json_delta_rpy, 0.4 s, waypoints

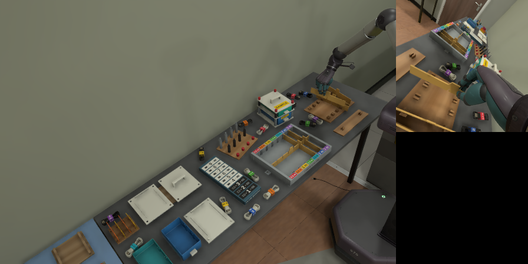R 548 -63 129, 0 7 -100, 0 100 7, 0, tips 14 38 124, 24 51 125, 6 53 125, -10 40 60, -21 41 54. Base. Camera -277 1386 1298, 63 -41 -66, -63 -77 -12

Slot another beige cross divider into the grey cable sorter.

{"arm": {"position": {"x": -22.8, "y": 109.5, "z": 41.3}, "rotation": {"roll": 0.4, "pitch": 0.7, "yaw": 0.0}, "thumb": {"thumb_x": 1.4, "thumb_y": 10.5, "thumb_z": -3.4}, "index": {"index_x": -1.5, "index_y": -5.7, "index_z": -2.1}, "middle": {"middle_x": -0.7, "middle_y": -3.9, "middle_z": -1.8}, "ring": {"ring_x": 0.0, "ring_y": 1.3, "ring_z": -2.7}, "little": {"little_x": -0.1, "little_y": 1.3, "little_z": -3.1}}, "base": {"forward": -0.1, "left": 0.1, "turn_left": 0.0}}
